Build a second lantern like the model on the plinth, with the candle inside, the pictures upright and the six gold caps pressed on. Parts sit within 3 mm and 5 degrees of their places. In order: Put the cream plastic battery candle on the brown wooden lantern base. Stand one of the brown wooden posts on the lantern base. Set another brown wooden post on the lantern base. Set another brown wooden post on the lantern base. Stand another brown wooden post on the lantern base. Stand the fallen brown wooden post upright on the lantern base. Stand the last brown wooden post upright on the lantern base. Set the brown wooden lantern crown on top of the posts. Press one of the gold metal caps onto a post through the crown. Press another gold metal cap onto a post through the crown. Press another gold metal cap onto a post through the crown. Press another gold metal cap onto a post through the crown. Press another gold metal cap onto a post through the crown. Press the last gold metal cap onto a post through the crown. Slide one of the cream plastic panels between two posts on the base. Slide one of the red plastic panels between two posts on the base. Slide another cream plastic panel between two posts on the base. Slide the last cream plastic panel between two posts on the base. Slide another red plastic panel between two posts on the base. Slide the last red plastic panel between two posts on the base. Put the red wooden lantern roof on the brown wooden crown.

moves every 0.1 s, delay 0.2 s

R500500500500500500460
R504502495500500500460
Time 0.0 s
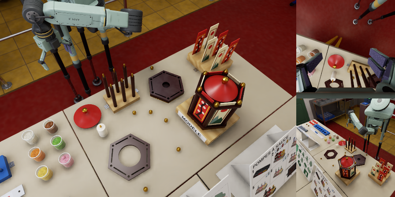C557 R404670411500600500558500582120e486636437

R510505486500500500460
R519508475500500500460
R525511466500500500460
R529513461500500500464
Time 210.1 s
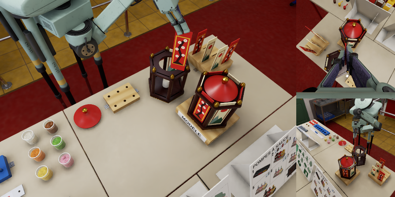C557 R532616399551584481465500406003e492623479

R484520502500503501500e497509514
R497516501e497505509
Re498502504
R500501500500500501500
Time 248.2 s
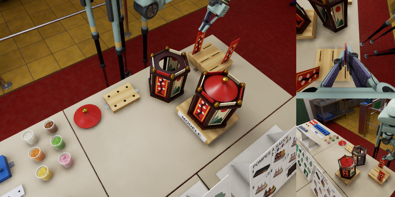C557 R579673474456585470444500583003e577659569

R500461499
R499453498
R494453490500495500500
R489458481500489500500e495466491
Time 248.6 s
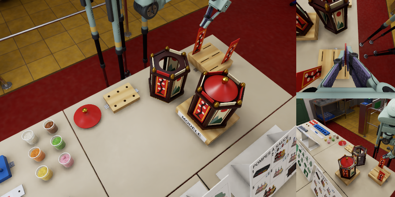C557 R580664473457585470443500582003e577654567

R485466473500485500500e492465492
R483471468500483500500
R482475467499482501500
R481475466499481501500e500483485
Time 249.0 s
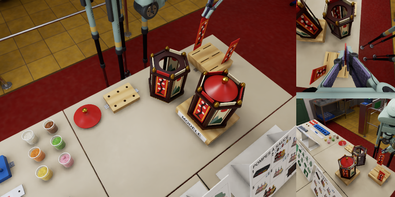C557 R576647467461585465433500574003e576640562

R482475467499481500500e509494478
R482475466500481500500e511495472
R482475466500480500500e508490470
R482476467499481500500e506489468
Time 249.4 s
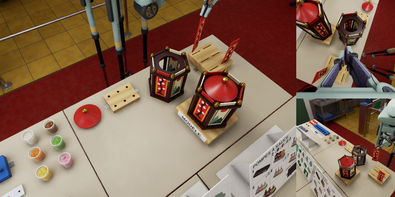C557 R568636453471585456416500555003e576632555

R481476467499481500500e505488466
R482478467499481501500e502485464
R481480466500481500500e500484463
R481483467500481500500e498484461
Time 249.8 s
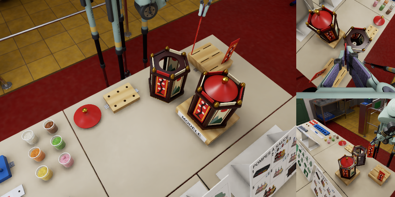C557 R561626439484585450404499530003e579627542

R482488468499481500500e497487461
R484494471499483500500e498493464
R489506479499488500500e504504471
R495516490e510515484
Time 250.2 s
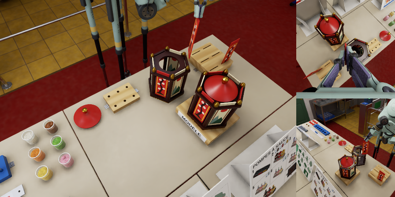C557 R553619425498585448400499503003e578621526

R499514498e509514494
Re504507498
hold
R500500500
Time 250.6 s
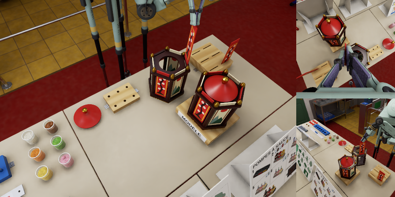C557 R550623419503585447400499492003e580624517

hold
hold
hold
hold
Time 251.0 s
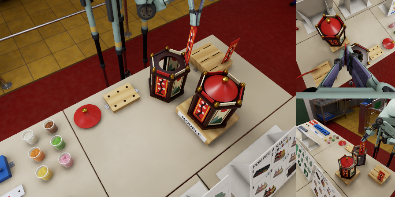C557 R550623419503585447400499493003e581625517

R500504501
R500507502
R500509502500499500500
R500508501
R500505500
hold
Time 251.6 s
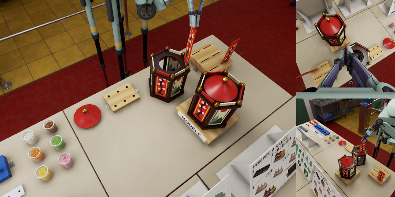C557 R550625420503585447400499492003e581626518

hold
hold
R500511500
R500524500
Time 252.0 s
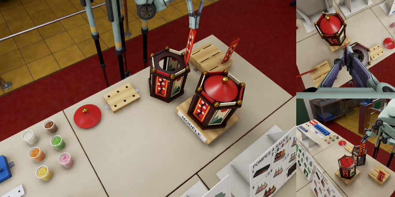C557 R550627420504585447400499492003e582626519

R501536500
R500542501
R500544501
R500545501
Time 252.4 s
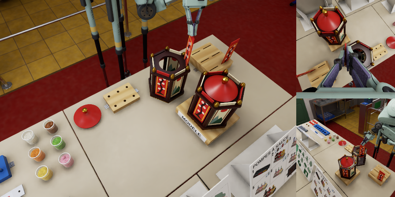C557 R550637420504585447400499492003e584631521

R500544500e509525506
R500544501
R500538501
R500530501
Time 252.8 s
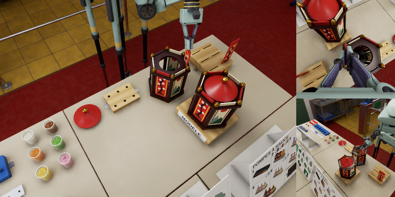C557 R550656420504585447400499492003e588640524

R500521500
R500515500
R500508500
hold
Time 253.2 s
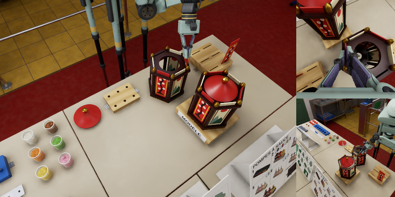C557 R550668420504585447400499492003e590647526

hold
hold
R500503500
R500506500
R500508501
